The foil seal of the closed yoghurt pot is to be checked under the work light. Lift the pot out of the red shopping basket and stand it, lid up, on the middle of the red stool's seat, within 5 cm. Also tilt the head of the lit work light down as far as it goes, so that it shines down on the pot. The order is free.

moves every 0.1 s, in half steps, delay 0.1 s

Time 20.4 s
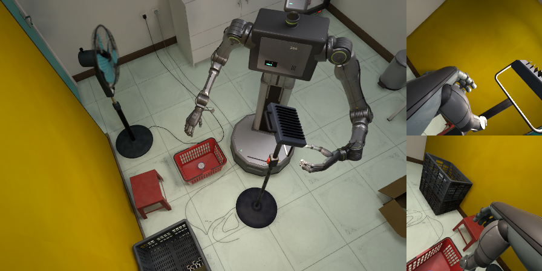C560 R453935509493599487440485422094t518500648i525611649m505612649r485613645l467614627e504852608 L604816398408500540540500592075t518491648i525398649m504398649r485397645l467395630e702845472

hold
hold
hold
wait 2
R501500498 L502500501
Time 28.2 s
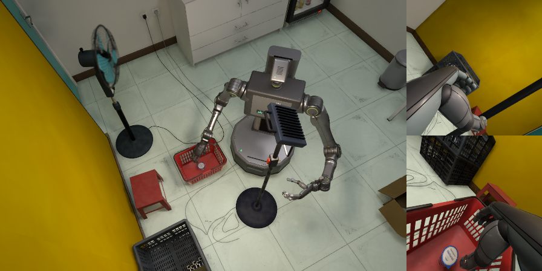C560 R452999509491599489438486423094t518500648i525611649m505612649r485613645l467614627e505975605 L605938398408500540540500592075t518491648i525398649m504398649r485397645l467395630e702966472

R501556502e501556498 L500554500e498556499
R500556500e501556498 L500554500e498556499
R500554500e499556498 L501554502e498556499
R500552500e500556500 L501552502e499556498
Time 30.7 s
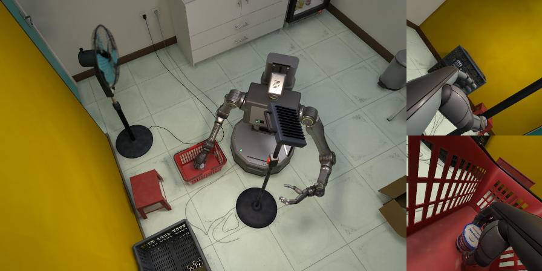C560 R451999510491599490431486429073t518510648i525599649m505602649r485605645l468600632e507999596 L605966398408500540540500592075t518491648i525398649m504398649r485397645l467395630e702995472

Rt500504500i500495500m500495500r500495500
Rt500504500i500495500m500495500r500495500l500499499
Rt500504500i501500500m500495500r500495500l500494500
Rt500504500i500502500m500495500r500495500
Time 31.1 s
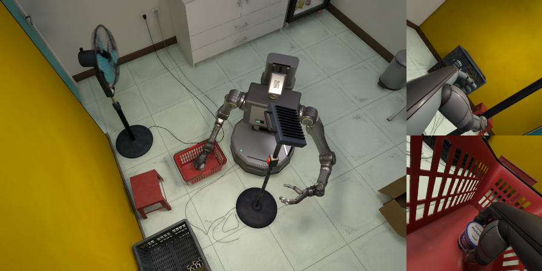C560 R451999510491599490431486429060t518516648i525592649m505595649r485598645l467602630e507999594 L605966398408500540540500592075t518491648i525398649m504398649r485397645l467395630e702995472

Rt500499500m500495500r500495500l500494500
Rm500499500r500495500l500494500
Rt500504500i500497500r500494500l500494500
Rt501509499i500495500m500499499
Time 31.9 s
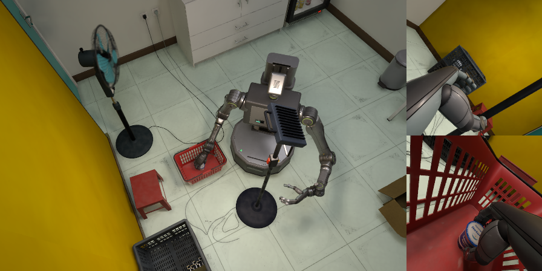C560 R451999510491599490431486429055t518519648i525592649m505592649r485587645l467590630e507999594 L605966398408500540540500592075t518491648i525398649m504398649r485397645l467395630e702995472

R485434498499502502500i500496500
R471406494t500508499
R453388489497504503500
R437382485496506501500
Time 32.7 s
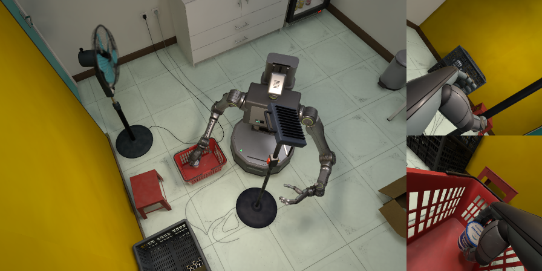C560 R438999507489599488429484432054t518519648i525591649m505591649r485586645l467588630e495999605 L605966398408500540540500592075t518491648i525398649m504398649r485397645l467395630e702995472

R458364477
R468362476
R473360472
R476362467502498501500
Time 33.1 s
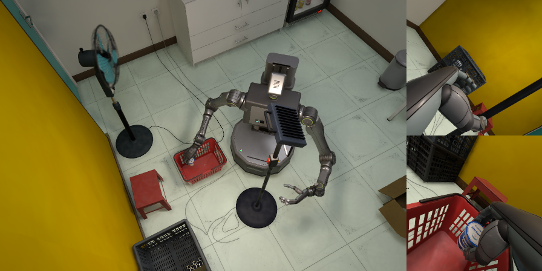C560 R430999503488598486427482434054t518519648i525591649m505591649r485586645l467588630e481993608 L605966398408500540540500592075t518491648i525398649m504398649r485397645l467395630e702995472

R466368460
R452378449505498503500
R433394440506500507500
R414412433507502508500
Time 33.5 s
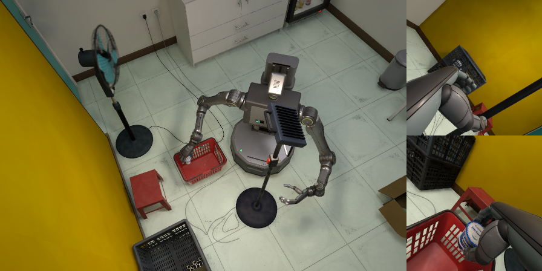C560 R425999497487598487428482433054t518519648i525591649m505591649r485586645l467588630e465983607 L605966398408500540540500592075t518491648i525398649m504398649r485397645l467395630e702995472

R401430431507504508500
R392444429505506509500
R386454429503508510500
R384460430501510510500
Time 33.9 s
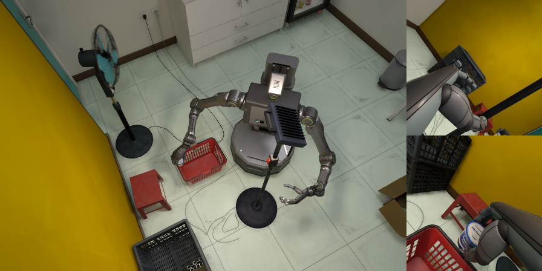C560 R409999486483598491428482433054t518519648i525591649m505591649r485586645l467588630e451976594 L605966398408500540540500592075t518491648i525398649m504398649r485397645l467395630e702995472

R382464430500510508500
R380466431500510508500
R380468431500510506500
R380466431498512507500
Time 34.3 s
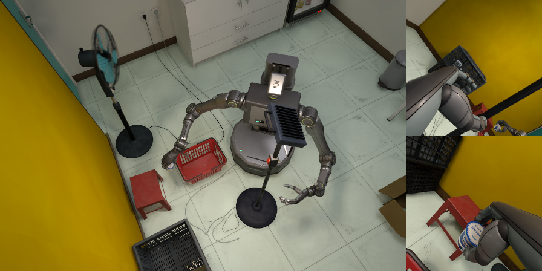C560 R390999475479598493425480437054t518519648i525591649m505591649r485586645l467588630e444974578 L605966398408500540540500592075t518491648i525398649m504398649r485397645l467395630e703995472

R382462430497512505500
R382458432497512505500
R384452431497512503500
R386446431498514501500
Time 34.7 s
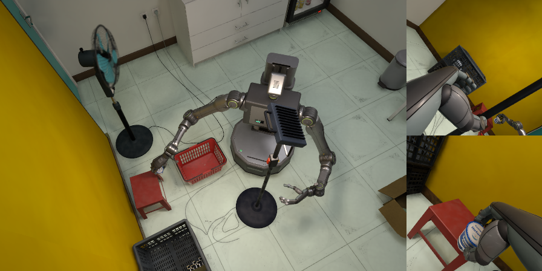C560 R372999465477597494422478441054t518519648i525591649m505591649r485586645l467588630e439971560 L604966398408500540540500592075t518491648i525398649m504398649r485397645l467395630e703995472

R395442431498514499500
R406438434497514497500
R417438437495512497500
R431438441494510495500
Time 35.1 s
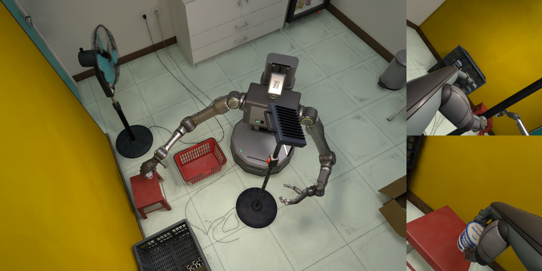C560 R354999453478597495418479448054t518519648i525591649m505591649r485586645l467588630e435962538 L604966398408500540540500592075t518491648i525398649m504398649r485397645l467395630e703995472

R442440444496508495500
R456442448496508493500
R468446453496506493500
R483456463496506495500
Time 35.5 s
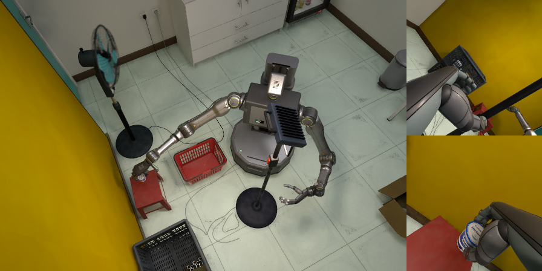C560 R341997443483598493413482453054t518519648i525591649m505591649r485586645l467588630e434948519 L604966398408500540540500592075t518491648i525398649m504398649r485397645l467395630e703995472

R493472477
hold
R501494498500500500500
hold
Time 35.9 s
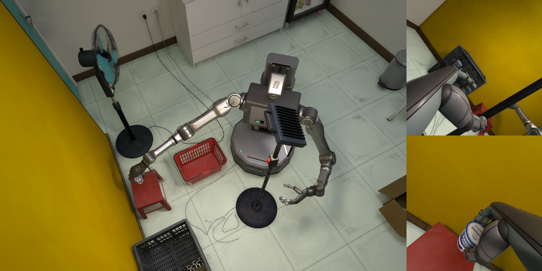C560 R339992438485599492412484456054t518519648i525591649m505591649r485586645l467588630e435939509 L605966398408500540540500592075t518491648i525398649m504398649r485397645l467395630e703995472

hold
hold
R503496503
R503502503e501504496 L502506499e495508497
R503514503e501516496 L502516499e495520497
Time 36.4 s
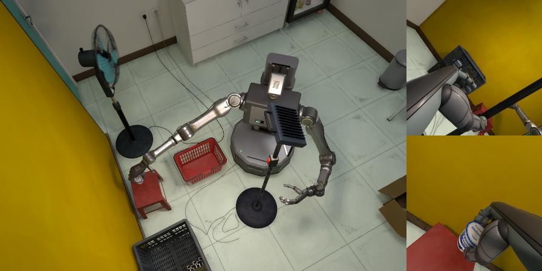C560 R338992437486599492412484456054t518519648i525591649m505591649r485586645l467588630e435938508 L605966398408500540540500592075t518491648i525398649m504398649r485397645l467395630e703995472

R502528501e502530493 L501532502e495536497
R502544501e502542493 L501548502e496548499
R502556501e504548491 L501560502e492558502
R502560501e504550491 L502564501e492558502
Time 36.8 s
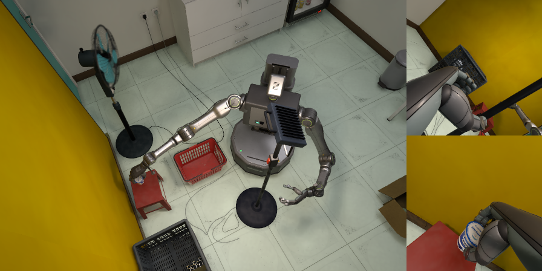C560 R338996437486599492412484456054t518519648i525591649m505591649r485586645l467588630e435942508 L604971398408500540540500592075t518491648i525398649m504398649r485397645l467395630e703999472

R502556501e504550491 L502560501e494558500
R502550501e502552493 L502556501e496556499
R502548501e503552495 L502554499e497556497
R502548501e501554496 L502554499e497556497
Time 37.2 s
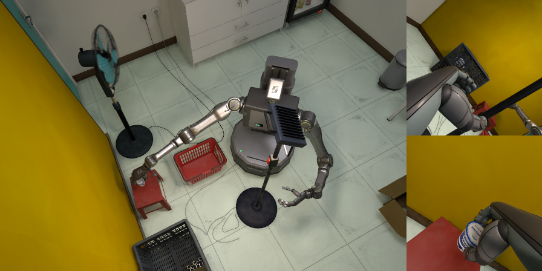C560 R338999438486599492412484456054t518519648i525591649m505591649r485586645l467588630e435951507 L604981398408500540540500592075t518491648i525398649m504398649r485397645l467395630e702999473

R502550501e501554496 L500554500e497556497
R502550501e501554496 L501552502e497556497
R502550501e503554495 L501554502e498556499
R502552501e503554495 L502554501e498556499
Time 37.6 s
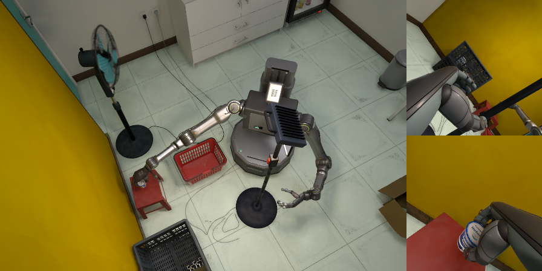C560 R338999438486599492412484456054t518519648i525591649m505591649r485586645l467588630e435960507 L604990398408500540540500592075t518491648i525398649m504398649r485397645l467395630e702999472

R502550501e501554496 L502554501e498556499
R504550501e501554496 L502554501e498556499
R502548501e501552496 L502552499e498556499
R502542501e499554498 L502546499e499554496
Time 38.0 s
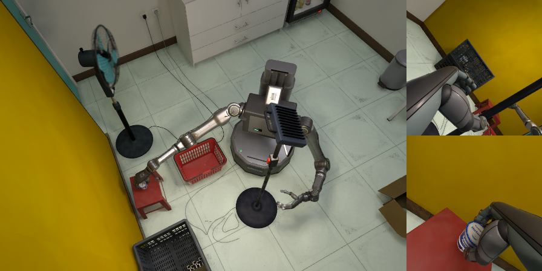C560 R338999437486599492412484456054t518519648i525591649m505591649r485586645l467588630e435969507 L605999398408500540540500592075t518491648i525398649m504398649r485397645l467395630e702999472

R502530501e498546501 L500534500e502546493
R502514501 L501518502
hold
hold
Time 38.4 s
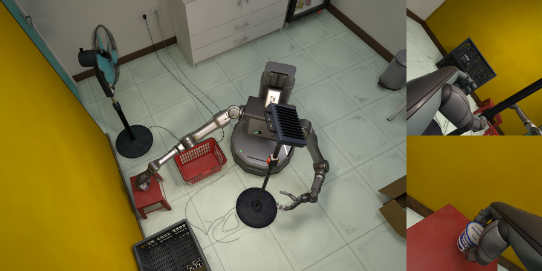C560 R339999437486599492412484456054t518519648i525591649m505591649r485586645l467588630e435978508 L604999398408500540540500592075t518491648i525398649m504398649r485397645l467395630e703999472

hold
hold
R502506501
R502514501
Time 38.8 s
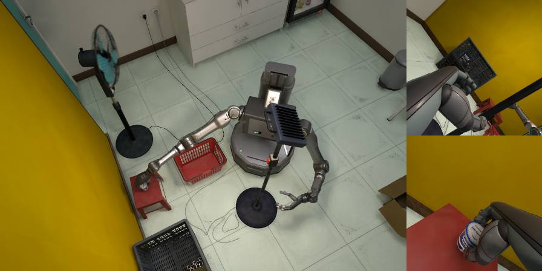C560 R338999438486599492412484456054t518519648i525591649m505591649r485586645l467588630e435978508 L604999398408500540540500592075t518491648i525398649m504398649r485397645l467395630e703999472

R502518501
R502516501
R502508501
R504502501
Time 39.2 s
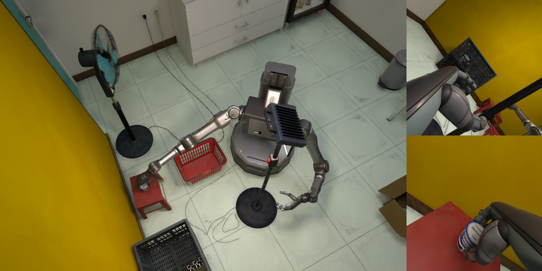C560 R338999438486599492412484456054t518519648i525591649m505591649r485586645l467588630e436978507 L604999398408500540540500592075t518491648i525398649m504398649r485397645l467395630e703999472

hold
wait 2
R502498501t501505500m500498500
R502496501t500502500i500499500m500499500
Rt500499500i500501500m500501500
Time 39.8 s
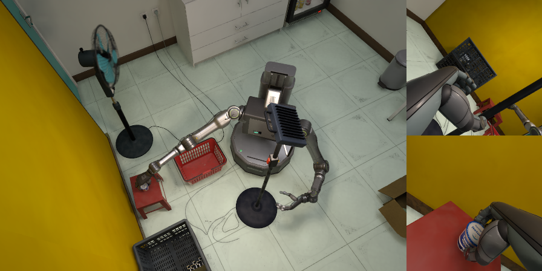C560 R339999438486599492412484456055t518519648i525591649m505591649r485586645l467588630e436978507 L605999398408500540540500592075t518491648i525398649m504398649r485397645l467395630e703999472

R502494501r500501500l500501500
R502492501t500499500i500501500m500501500r500502500l500502500
Rt500499500i500501500m500501500
R502490501t500497500i500503500m500503500r500504500l500504500
